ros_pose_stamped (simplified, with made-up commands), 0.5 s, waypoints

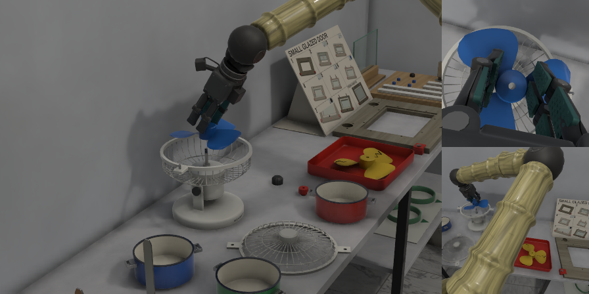R 849 -181 252, 52 -14 -84, -25 -97 1, 42. Camera 294 1286 822, 31 -87 -38, -95 -32 -2
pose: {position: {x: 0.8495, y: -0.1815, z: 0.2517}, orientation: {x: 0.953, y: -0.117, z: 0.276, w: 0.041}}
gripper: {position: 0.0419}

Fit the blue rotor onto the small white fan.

pose: {position: {x: 0.8507, y: -0.1745, z: 0.2410}, orientation: {x: 0.953, y: -0.116, z: 0.277, w: 0.036}}
gripper: {position: 0.0322}
